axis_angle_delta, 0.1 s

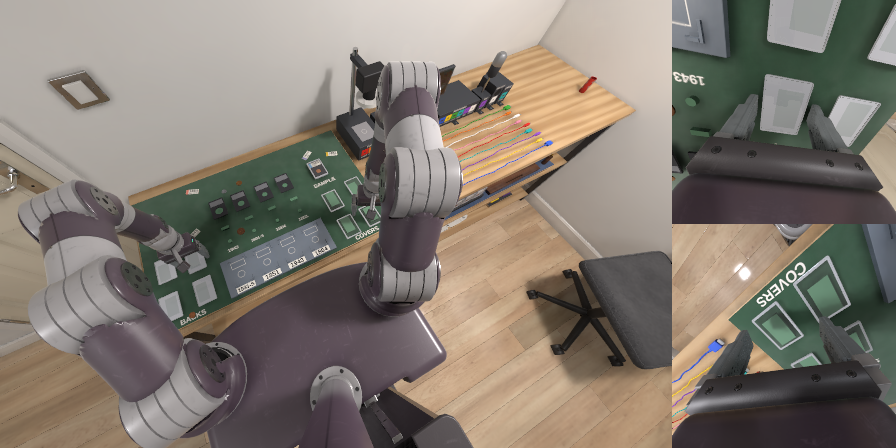R 332 -330 882, 0 0 -100, 46 89 0, 94. L 465 257 831, 0 0 -100, 0 100 0, 70. Base. Head -27 63. Camera -1 -29 1652, 40 -21 -89, -46 -89 0

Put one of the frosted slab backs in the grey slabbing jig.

right position: 0.0 0.0 0.0
left position: 0.0 0.0 0.0; gripper: 5.6
base: 0.0 0.0 0.0
